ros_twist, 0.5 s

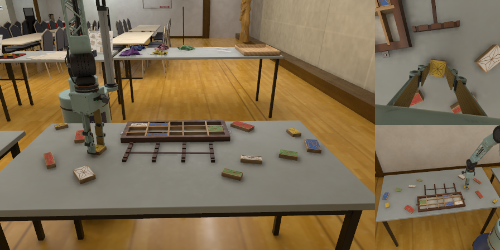R 615 -248 38, 0 0 -100, 49 -87 0, 55. Base. Camera 1622 -699 585, -65 65 -41, 71 71 0

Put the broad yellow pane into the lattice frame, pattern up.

twist: {linear: {x: 0.000, y: 0.000, z: 0.028}, angular: {x: 0.00, y: 0.00, z: 0.00}}
gripper: {position: 0.045}
cmd_vel: {linear: {x: 0.000, y: 0.000}, angular: {z: 0.000}}
